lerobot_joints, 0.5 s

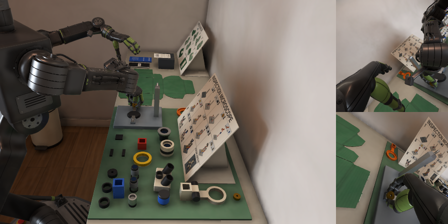R joints 68 -3 -93 62 42 -101 128, 530 -9 56, 0 0 -100, 49 -87 0, 16, tips 14 31 124, 24 62 125, 6 63 125, -10 41 57, -22 42 51. L joints 61 35 -46 66 114 -65 -63, 601 128 256, 13 -49 -86, -23 83 -50, 96, tips 15 12 123, 21 -106 124, 4 -106 125, -13 -107 122, -28 -104 102. Torso joints 438. Base. Camera -244 -915 778, 63 55 -54, 69 -73 6
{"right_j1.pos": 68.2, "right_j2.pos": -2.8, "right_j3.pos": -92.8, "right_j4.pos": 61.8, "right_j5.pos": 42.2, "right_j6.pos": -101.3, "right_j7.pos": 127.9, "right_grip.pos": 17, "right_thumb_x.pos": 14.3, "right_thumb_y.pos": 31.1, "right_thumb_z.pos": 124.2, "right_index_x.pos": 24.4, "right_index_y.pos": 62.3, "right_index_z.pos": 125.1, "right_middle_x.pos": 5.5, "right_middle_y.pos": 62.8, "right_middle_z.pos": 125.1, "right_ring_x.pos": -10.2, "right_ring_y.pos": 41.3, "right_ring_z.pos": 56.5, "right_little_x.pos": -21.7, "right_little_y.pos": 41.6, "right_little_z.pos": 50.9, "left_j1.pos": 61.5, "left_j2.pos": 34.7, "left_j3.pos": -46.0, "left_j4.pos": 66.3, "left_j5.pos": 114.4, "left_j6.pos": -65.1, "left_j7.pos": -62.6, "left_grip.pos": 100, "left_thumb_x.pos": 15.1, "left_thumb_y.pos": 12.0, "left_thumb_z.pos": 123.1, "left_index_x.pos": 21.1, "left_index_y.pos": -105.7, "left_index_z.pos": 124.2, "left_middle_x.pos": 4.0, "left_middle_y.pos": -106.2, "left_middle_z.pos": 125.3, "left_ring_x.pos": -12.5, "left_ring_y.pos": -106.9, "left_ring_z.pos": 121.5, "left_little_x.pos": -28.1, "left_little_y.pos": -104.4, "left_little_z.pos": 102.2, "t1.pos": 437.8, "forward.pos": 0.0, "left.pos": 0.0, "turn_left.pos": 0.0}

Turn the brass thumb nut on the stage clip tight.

{"right_j1.pos": 68.0, "right_j2.pos": -8.5, "right_j3.pos": -90.3, "right_j4.pos": 49.8, "right_j5.pos": 45.9, "right_j6.pos": -105.4, "right_j7.pos": 136.2, "right_grip.pos": 28, "right_thumb_x.pos": 14.0, "right_thumb_y.pos": 25.1, "right_thumb_z.pos": 124.3, "right_index_x.pos": 24.5, "right_index_y.pos": 68.4, "right_index_z.pos": 125.4, "right_middle_x.pos": 5.6, "right_middle_y.pos": 68.5, "right_middle_z.pos": 125.2, "right_ring_x.pos": -10.5, "right_ring_y.pos": 41.4, "right_ring_z.pos": 56.5, "right_little_x.pos": -21.7, "right_little_y.pos": 41.7, "right_little_z.pos": 51.8, "left_j1.pos": 61.6, "left_j2.pos": 34.7, "left_j3.pos": -46.0, "left_j4.pos": 66.4, "left_j5.pos": 114.4, "left_j6.pos": -65.1, "left_j7.pos": -62.4, "left_grip.pos": 100, "left_thumb_x.pos": 15.1, "left_thumb_y.pos": 12.0, "left_thumb_z.pos": 123.1, "left_index_x.pos": 21.1, "left_index_y.pos": -105.7, "left_index_z.pos": 124.2, "left_middle_x.pos": 4.0, "left_middle_y.pos": -106.2, "left_middle_z.pos": 125.3, "left_ring_x.pos": -12.5, "left_ring_y.pos": -106.9, "left_ring_z.pos": 121.5, "left_little_x.pos": -28.1, "left_little_y.pos": -104.4, "left_little_z.pos": 102.2, "t1.pos": 436.3, "forward.pos": 0.0, "left.pos": 0.2, "turn_left.pos": 0.0}
